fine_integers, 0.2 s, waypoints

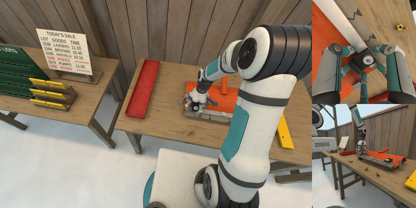R 503 52 84, -7 -1 -100, -1 100 -1, 74, tips 0 -45 147, 43 -14 146, 26 37 147, -26 36 147, -42 -14 147. Base. Camera 10 201 833, 52 10 -85, 20 -98 0
50301,5243,8391,93,-30715,85,7406,0,-4515,14697,4276,-1400,14629,2644,3659,14660,-2643,3618,14675,-4237,-1400,14655,0,0,0

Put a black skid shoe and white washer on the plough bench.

50290,5255,8323,93,-30726,84,7395,0,-4370,14696,4286,-1404,14622,2658,3663,14654,-2605,3609,14667,-4245,-1414,14649,10,-7,0
